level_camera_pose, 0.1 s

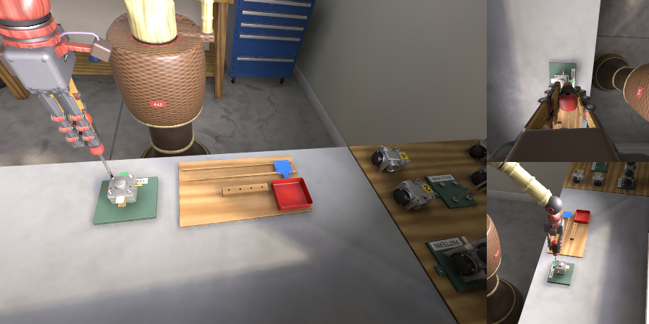R -270 347 329, -2 100 2, -26 -2 97, 31. Camera 601, 10 77 63, 99 -13 0
R433587332498600502474498597031

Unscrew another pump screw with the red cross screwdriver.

R433587332497600500427498568022
